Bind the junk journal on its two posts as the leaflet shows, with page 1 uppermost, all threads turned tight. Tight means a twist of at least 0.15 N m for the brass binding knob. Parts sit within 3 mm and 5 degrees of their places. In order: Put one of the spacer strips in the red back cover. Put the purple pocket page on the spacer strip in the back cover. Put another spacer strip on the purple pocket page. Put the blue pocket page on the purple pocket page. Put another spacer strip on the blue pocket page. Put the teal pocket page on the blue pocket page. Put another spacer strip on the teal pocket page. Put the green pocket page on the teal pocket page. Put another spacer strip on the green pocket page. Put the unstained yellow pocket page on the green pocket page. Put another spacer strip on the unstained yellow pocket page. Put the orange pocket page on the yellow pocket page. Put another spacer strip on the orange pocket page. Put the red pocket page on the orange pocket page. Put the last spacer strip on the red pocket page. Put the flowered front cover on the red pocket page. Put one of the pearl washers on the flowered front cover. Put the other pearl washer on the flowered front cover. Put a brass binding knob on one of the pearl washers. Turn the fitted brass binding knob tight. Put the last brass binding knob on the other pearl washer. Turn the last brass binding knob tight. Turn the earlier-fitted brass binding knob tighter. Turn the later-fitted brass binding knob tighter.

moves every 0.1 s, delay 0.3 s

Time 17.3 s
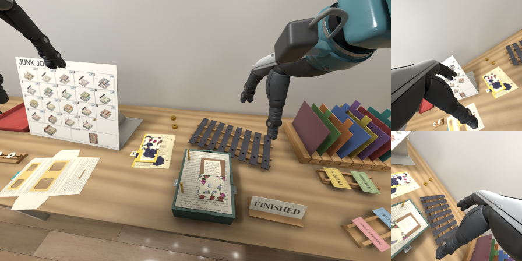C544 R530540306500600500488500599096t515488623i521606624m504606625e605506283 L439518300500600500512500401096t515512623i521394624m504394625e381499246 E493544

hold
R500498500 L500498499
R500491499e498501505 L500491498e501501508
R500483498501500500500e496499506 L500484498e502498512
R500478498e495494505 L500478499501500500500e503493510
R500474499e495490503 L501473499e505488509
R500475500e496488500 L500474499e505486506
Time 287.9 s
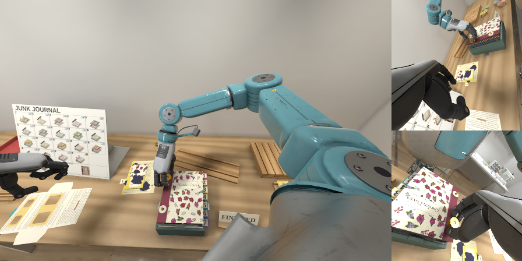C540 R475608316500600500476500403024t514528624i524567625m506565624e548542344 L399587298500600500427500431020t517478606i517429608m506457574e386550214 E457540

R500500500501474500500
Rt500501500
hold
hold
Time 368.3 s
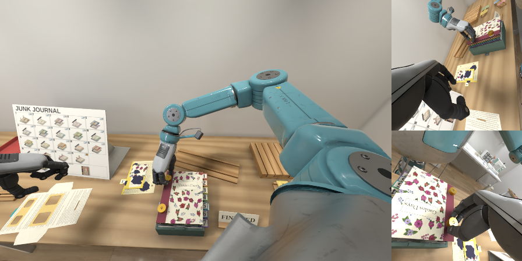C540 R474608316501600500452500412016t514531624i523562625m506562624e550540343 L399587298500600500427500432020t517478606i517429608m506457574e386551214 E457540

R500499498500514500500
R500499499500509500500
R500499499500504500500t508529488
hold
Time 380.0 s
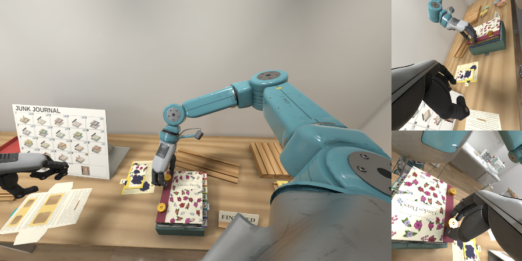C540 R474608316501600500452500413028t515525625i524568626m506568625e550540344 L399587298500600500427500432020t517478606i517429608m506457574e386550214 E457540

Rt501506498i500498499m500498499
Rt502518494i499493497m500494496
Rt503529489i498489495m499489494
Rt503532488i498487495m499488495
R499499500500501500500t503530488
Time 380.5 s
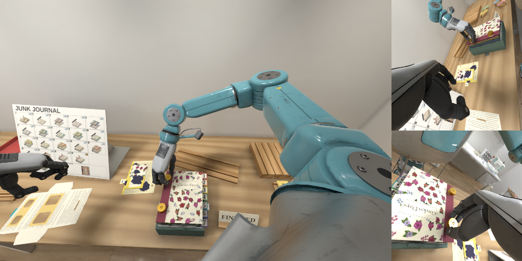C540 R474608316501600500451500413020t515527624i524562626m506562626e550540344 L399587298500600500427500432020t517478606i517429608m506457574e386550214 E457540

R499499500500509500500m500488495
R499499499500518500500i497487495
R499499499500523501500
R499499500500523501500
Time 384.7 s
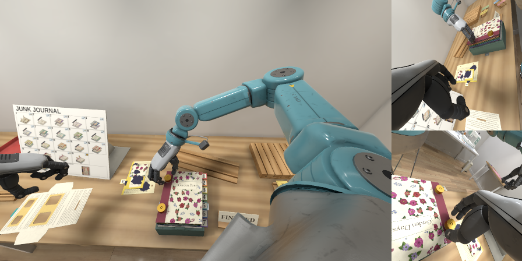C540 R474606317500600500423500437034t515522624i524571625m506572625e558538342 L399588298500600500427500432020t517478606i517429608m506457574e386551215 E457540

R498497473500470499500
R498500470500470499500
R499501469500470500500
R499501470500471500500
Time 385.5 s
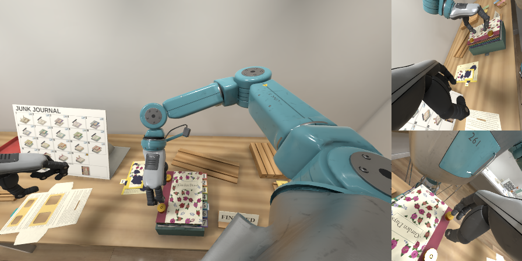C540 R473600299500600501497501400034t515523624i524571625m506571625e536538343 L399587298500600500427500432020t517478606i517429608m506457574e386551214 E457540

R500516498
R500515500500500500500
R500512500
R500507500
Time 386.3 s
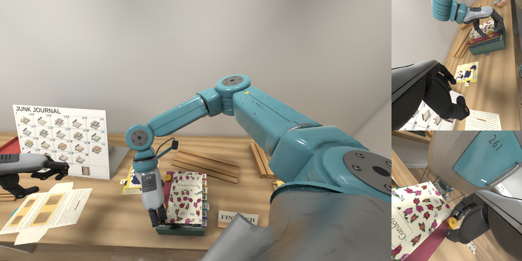C540 R473609292501600500521500402034t515523624i524571625m506571625e526543342 L399588298500600500427500432020t517478606i517429608m506457574e386551215 E457540

R501500499t500510500i500489500m500489500
Rt500510500i500495500m500489500
Rt500503500i500494500m500495500
Rt501504499i499496499m500499499
Rt502516495i498491497m500494496
Rt503527490i497487495m499488494
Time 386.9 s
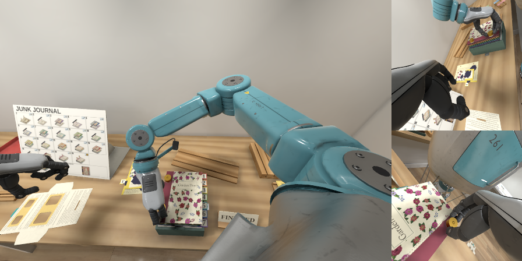C540 R473609292501600500521500402019t515529624i524563626m506563626e526543342 L399588298500600500427500432020t517478606i517429608m506457574e386551215 E457540

Rt503529488i497485494m499487494
Rt503529488i498484494m499487494
R500500500500502500500i498484494
R500500500500510500500
R500500500500519500500e517494504
R500500499500523500500
R499499499500522500500
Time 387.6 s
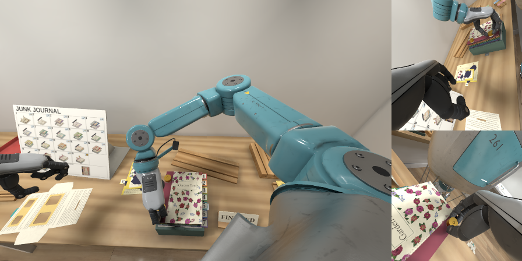C540 R473609292501600500520500402015t515531624i525561625m505561624e527543342 L399588298500600500427500432020t517478606i517429608m506457574e386551214 E457540

R499499500500514501500
R499500500500506501500
hold
hold
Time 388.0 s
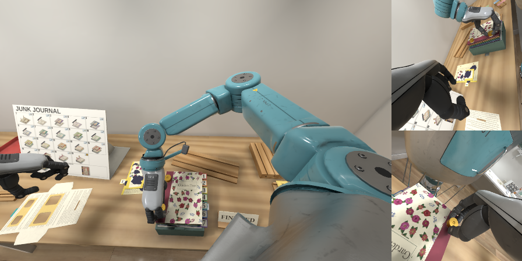C540 R473609292501600500490500401015t512531623i525560625m505561624e534541343 L399588298500600500427500432020t517478606i517429608m506457574e386551214 E457540

Rt508528489
R499499500500505500500
R499500500500513500500
R499500500500515500500
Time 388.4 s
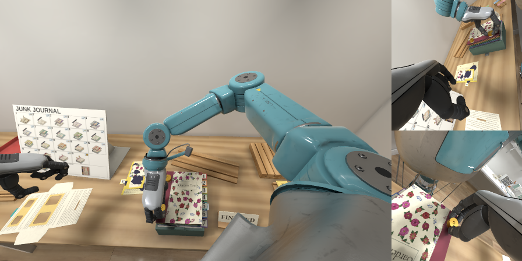C540 R473609292500600500485500401015t511531623i525560625m505561624e536541343 L399588298500600500427500432020t517478606i517429608m506457574e386551214 E457540

Rt509528489
hold
hold
R499499500501508500500
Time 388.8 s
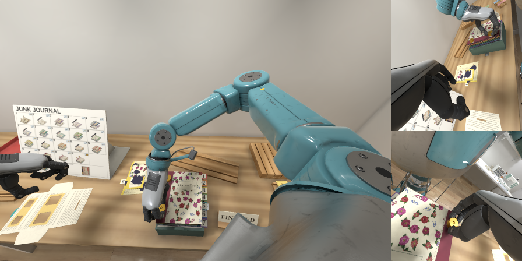C540 R473609292501600500470500405015t512531624i525560625m505561624e539541344 L399587298500600500427500432020t517478606i517429608m506457574e386551214 E457540

R499499500501514500500
R499499500500511501500
Re503496500
hold
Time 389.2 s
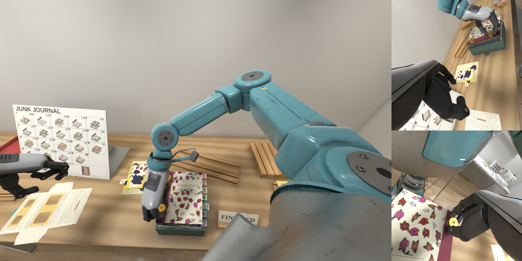C540 R473609292501600501462501407015t513531624i525560625m505561624e540540344 L399588298500600500427500432020t517478606i517429608m506457574e386551214 E457540

Rt510528489m501487495
R499500500500502500500
R499500500500508500500
R500500500500514500500
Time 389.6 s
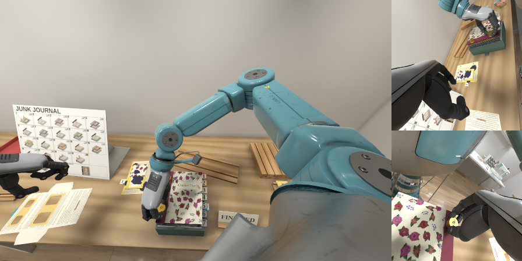C540 R473609292500600500457500410015t513531624i525560625m505561624e542539344 L399588298500600500427500432020t517478606i517429608m506457574e386551214 E457540

R500500500500511500500t509526490i496486495m498488495
hold
Rt509525490i496487495m499489495
Rt508525491
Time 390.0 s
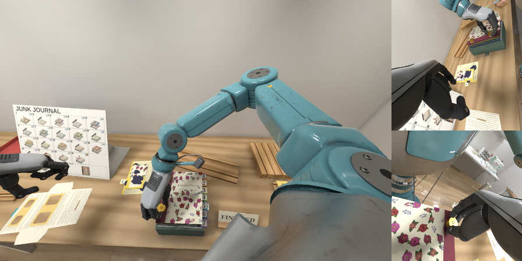C540 R473609292500600500445500416015t514530624i525560625m507562625e544538344 L399588298500600500427500432020t517478606i517429608m506457574e386551214 E457540

R500500500500501500500
R500500500500507500500
R500500500500512500500
R500500500500509500500
hold
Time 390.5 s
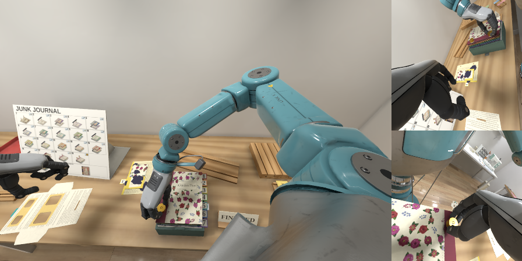C540 R473609292500600500444500417016t515530624i523561625m506561625e544538344 L399588298500600500427500432020t517478606i517429608m506457574e386551215 E457540

Rt508527490i498486495
hold
R500500500501502500500
R500500500501508500500e502494500
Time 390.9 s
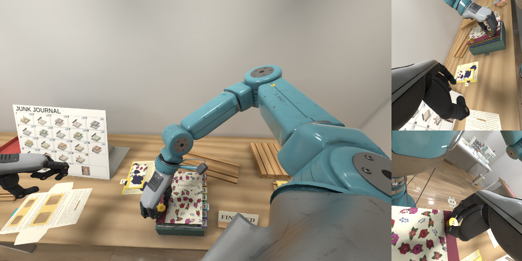C540 R473609292500600500435500424016t515530624i523561625m506561625e546538344 L399588298500600500427500432020t517478606i517429608m506457574e386551214 E457540

R500500500500513500500
R500500500500510500500t508525490
R500500500500505500500
hold
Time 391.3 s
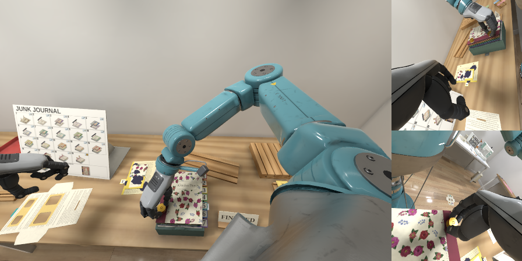C540 R473609292500600501430501429016t515530624i524561625m506561625e546537344 L399588298500600500427500432020t517478606i517429608m506457574e386551215 E457540

hold
hold
R500500500500507500500
R500500500500514500500
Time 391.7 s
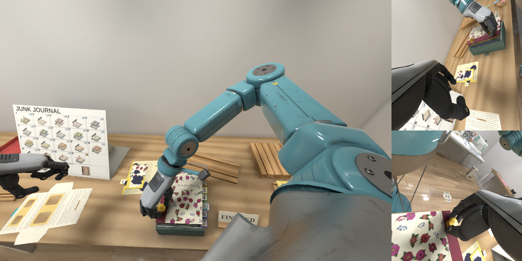C540 R473609292500600501425501434016t515530624i524561625m506561625e547536344 L399588298500600500427500432020t517478606i517429608m506457574e386551214 E457540

R500500500500511500500
hold
hold
hold
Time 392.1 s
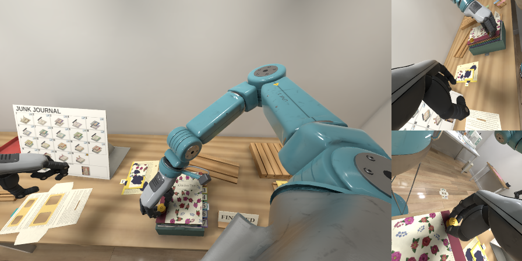C540 R473609292500600500418500443016t515530624i524560625m506561625e548537344 L399588298500600500427500432020t517478606i517429608m506457574e386551215 E457540

Rt504513496i498493498m500494498
Rt500501500i500499500m500499500
Rt500499500i500501500m500501500
Rt501499500i500502500m500501500
Rt501499500i500502500m500502500
R500500500t501498500i500503500m500503500
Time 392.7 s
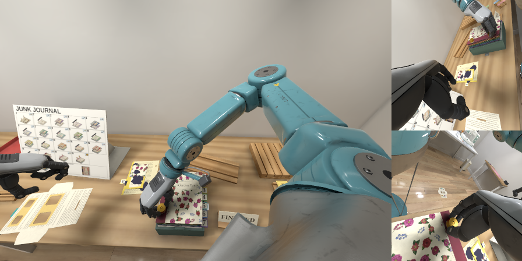C540 R473609292500600500417500444018t513529624i525561626m507562625e549537344 L399588298500600500427500432020t517478606i517429608m506457574e386551215 E457540

Rt501492500i500510500m500509500
Rt501493500i499509500
Rt501496500m500505500
hold
hold
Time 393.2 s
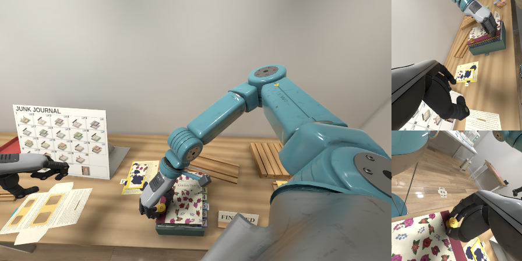C540 R473609292500600501417501444027t514525624i525567626m507567625e549537344 L399588298500600500427500432020t517478606i517429608m506457574e386551215 E457540

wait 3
R500493500
R500485500
R500474500e503483498
R502466503500498500500
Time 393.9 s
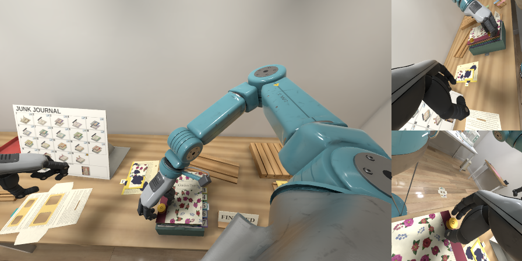C540 R473609292500600501417501444036t515521624i524573626m507572625e549537344 L399588298500600500427500432020t517478606i517429608m506457574e386551215 E457540

R507467512500491499500
R513473522500483499500
R518479530500476500500
R522483533499472500500
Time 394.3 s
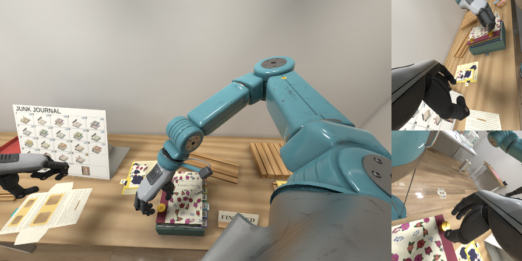C540 R473598292500600501418501443036t515521624i524573626m507572625e551531343 L399588298500600500427500432020t517478606i517429608m506457574e386551215 E457540

R523485534499470499500
R523485535500470499500
R522485535500470499500
R521486534500472499500e495497501
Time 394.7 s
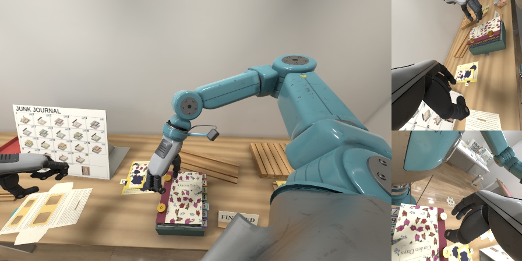C540 R481588304500600501440501420036t515521624i524573626m507572625e561531341 L399588298500600500427500432020t517478606i517429608m506457574e386551214 E457540

R519488529500476499500e493495501
R516490524500480499500e493495501
R510494517501486499500
R506497510501491499500
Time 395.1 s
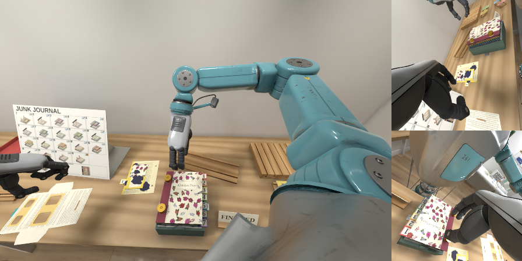C540 R490582318499600500479500402036t515521624i524573626m507572625e562531341 L399588298500600500427500432020t517478606i517429608m506457574e386551214 E457540

R503499505
hold
hold
hold
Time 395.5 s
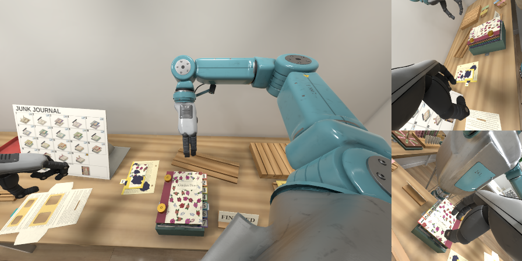C540 R495578326500600500501500400036t515521624i524573626m507572625e560530341 L399587298500600500427500432020t517478606i517429608m506457574e386551214 E457540

hold
hold
hold
hold
